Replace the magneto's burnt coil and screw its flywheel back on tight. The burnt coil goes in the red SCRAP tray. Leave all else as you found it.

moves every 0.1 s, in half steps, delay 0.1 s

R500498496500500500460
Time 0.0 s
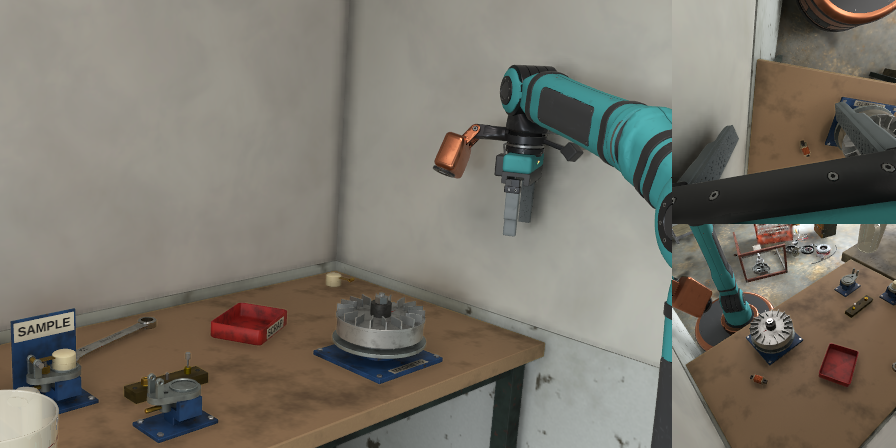C514 R583589623500600500461500408110

R496498496500504500460
R491500493500512500460
R477504488500530500464
R462508479500550500500
R442512471500572500500
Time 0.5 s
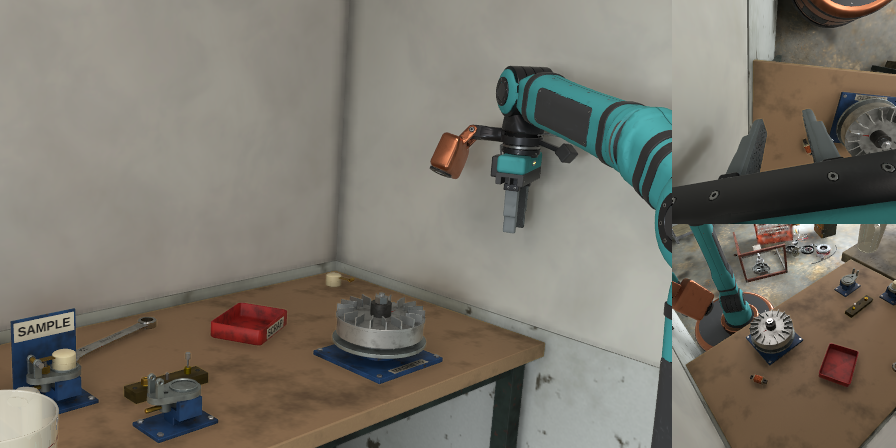C514 R580589622500600500451500413042

R430516466502588500500
R421518464502598500500
R419518463502602500500
R419518461500604502500
R419518463500604502500
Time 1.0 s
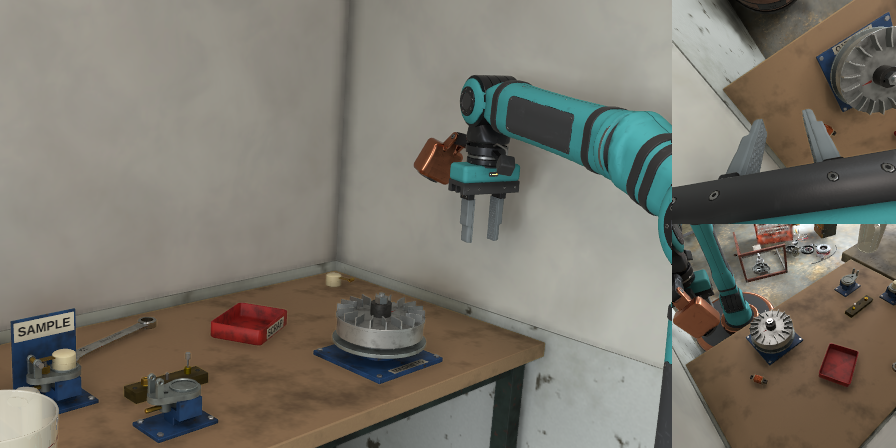C514 R564594615501600500407501464042

R419518461500604502500
R417520463500602500500
R419520463500602500500
R419520463500602500500
R419518461500604502500
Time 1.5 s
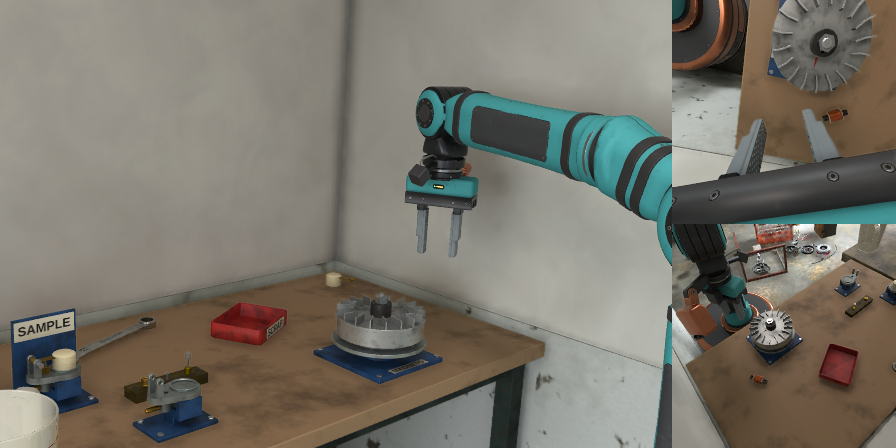C514 R546599607500600500409500541042

R419518461500602502500
R423516464500596500500
R430516468500586500500
R446512476500568500500
R465506481500548502500
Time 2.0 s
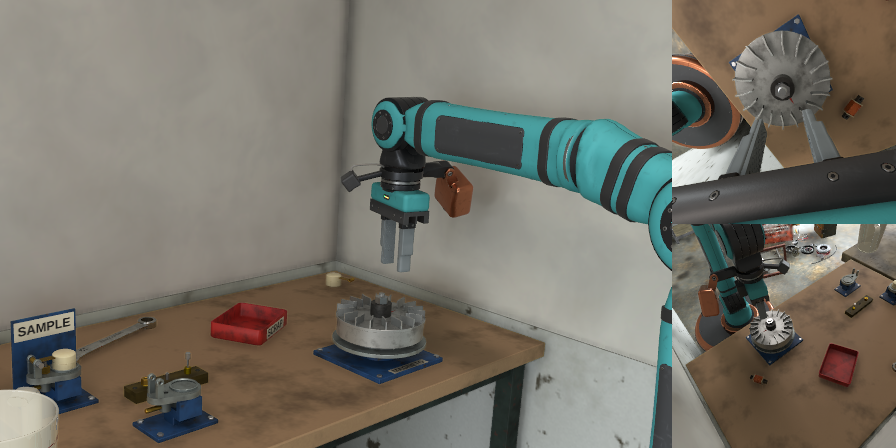C514 R529603600500600500460500592042

R483502489500526502500
hold
R498498498500502500500
R500498498
hold
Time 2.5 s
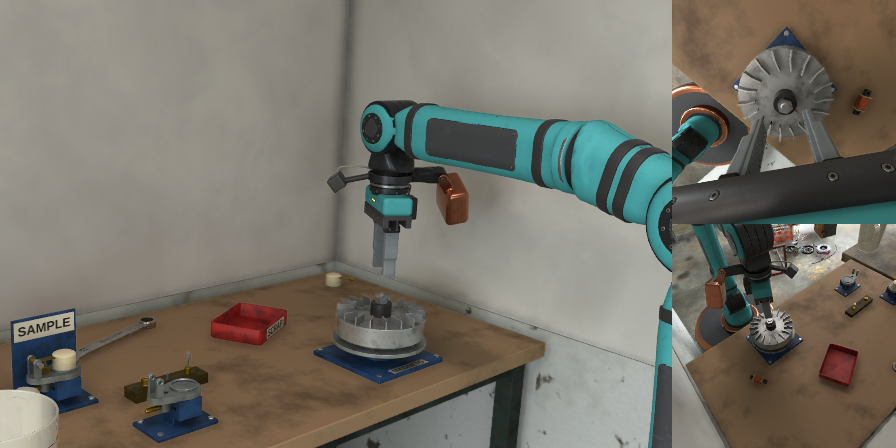C514 R525604598500600500476500597042

hold
hold
hold
R502494496
hold
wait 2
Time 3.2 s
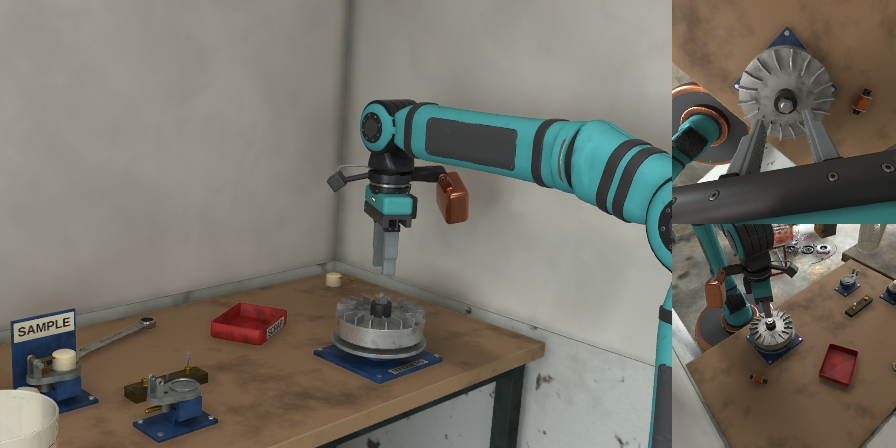C514 R525603598500600500476500597042

R500500496500500500491
R500504498
R502510498
R502522500
R502534500
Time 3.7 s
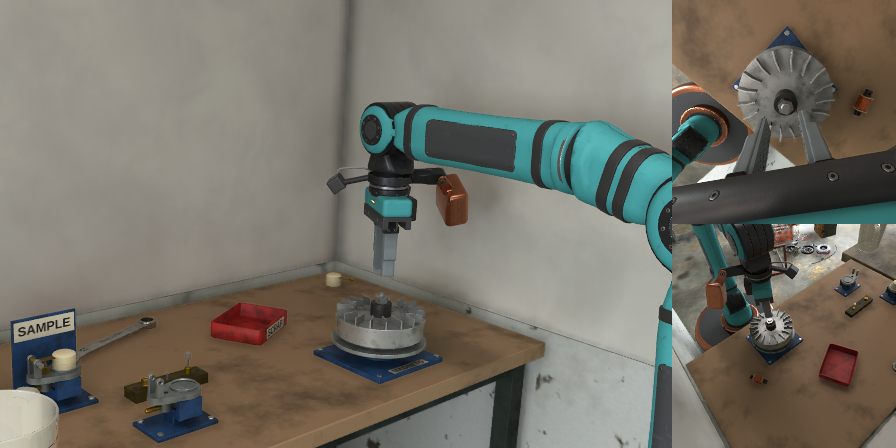C514 R525605598500600500476500597033

R502540500
R502542500
R502536498
R500532498
R500522498
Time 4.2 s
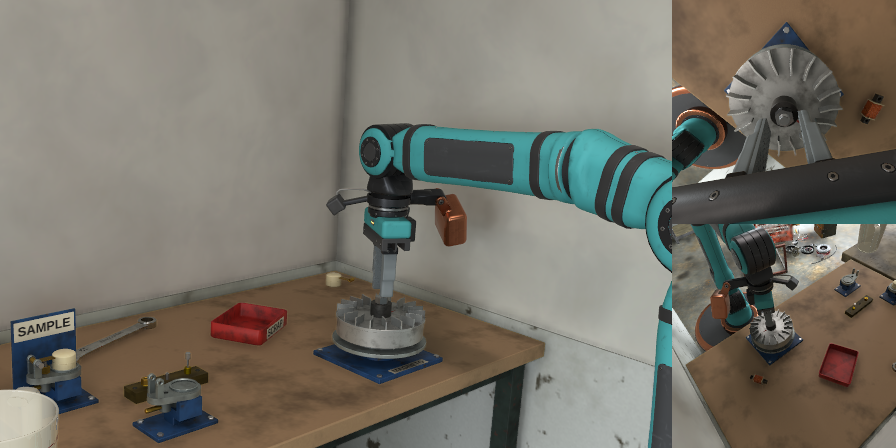C514 R525614599500600500476500597033

R500514498
R502506498
hold
hold
hold
R500498498500502500467
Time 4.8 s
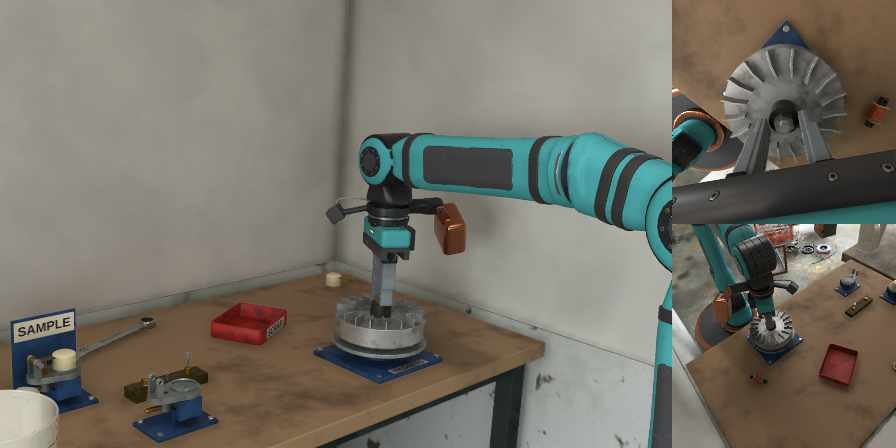C514 R525617599500600500476500597033

hold
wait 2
R500496496500498500500
R500496496500486500500
R500496496500470500500
R500496496500448500500
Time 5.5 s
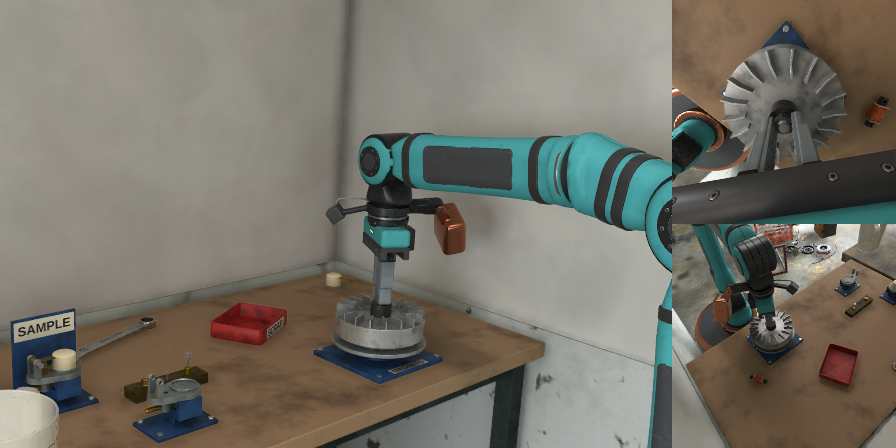C514 R525617599500600500475500597019

R500496498500428500500
R500496498500406500500
R500496498500388500500
R500496498500378500500
R500496498500378500500
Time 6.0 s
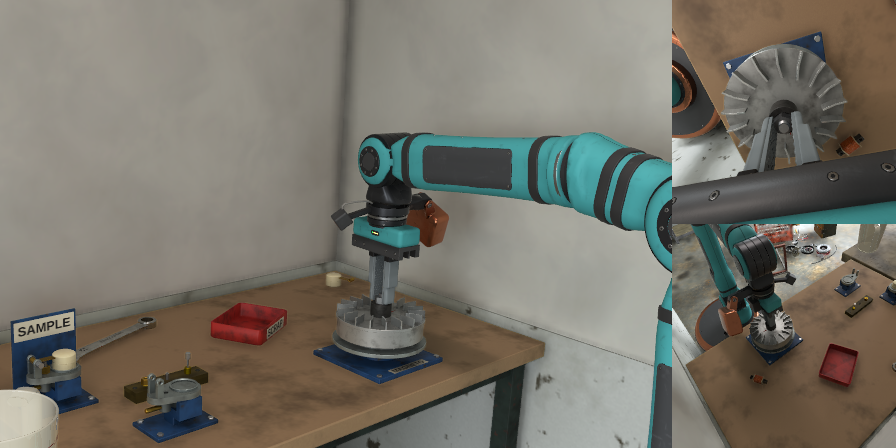C514 R525617599500600500427500569019

R500496496500378500500
R500496496500378500500
R500496496500378500500
R500496496500378500500
R500496496500378500500
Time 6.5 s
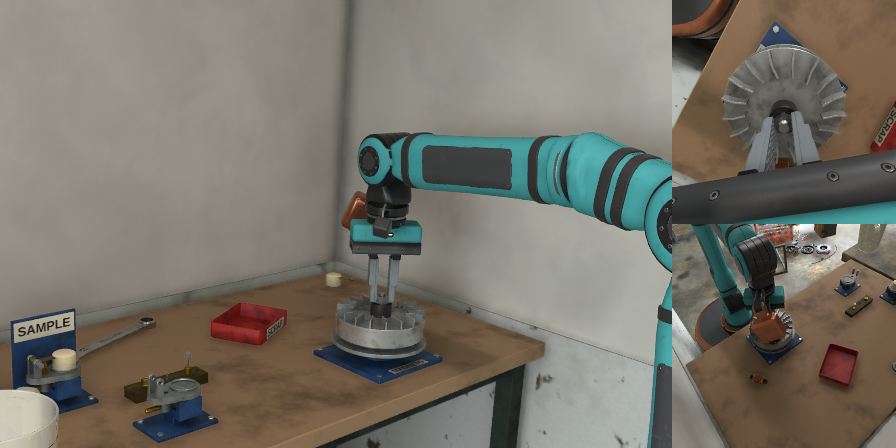C514 R525617599500600500402500481019

R500496498500376500500
R500496498500376500500
R500496498500378500500
R500496498500378500500
R500496498500378500500
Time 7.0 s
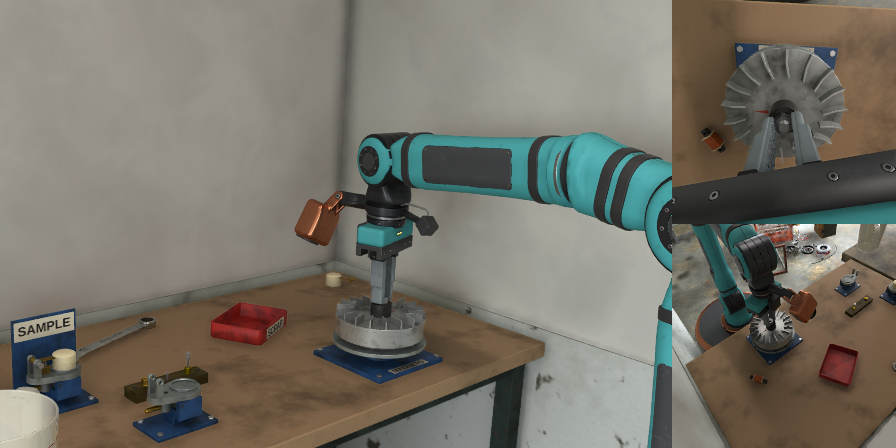C514 R525617599500600500458500409019

R500496498500376500500
R500496498500378500500
R500496498498378500500
R500496498498378500500
R500496498500378500500
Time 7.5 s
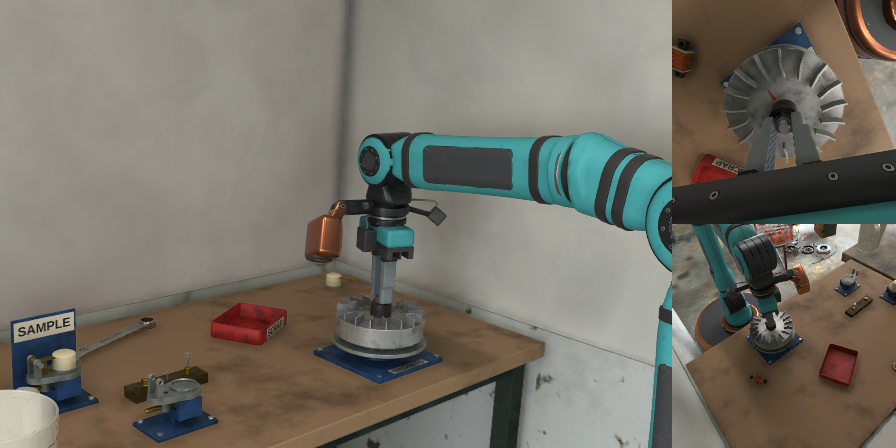C514 R525616599500600501549500413019

R500496498500378500500
R500496498500378500500
R500496498500376500500
R500496498500376500500
R500496498500384500500
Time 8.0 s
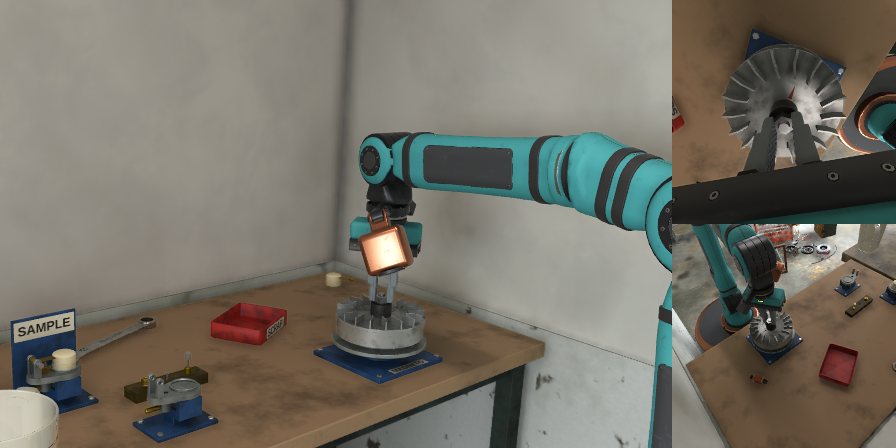C514 R525616599500600500599500488019

R500496498500420500500
R500496498500460500500
hold
hold
hold
